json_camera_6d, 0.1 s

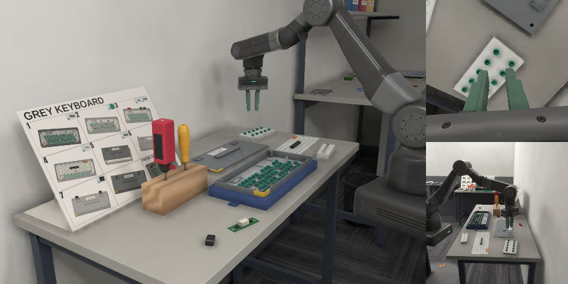R 156 -136 1572, 2 96 28, -100 3 -2, 20. Base. Camera 448, -2 -96 -28
{"arm": {"position": [0.156, -0.136, 1.572], "rotation": [0.026, 0.282, -0.959, -0.999, 0.029, -0.018], "gripper": 0.020}, "base": [0.000, 0.000, 0.000]}

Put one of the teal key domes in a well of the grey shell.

{"arm": {"position": [0.158, -0.085, 1.591], "rotation": [-0.044, 0.282, -0.958, -0.999, 0.010, 0.049], "gripper": 0.020}, "base": [0.000, 0.000, 0.000]}
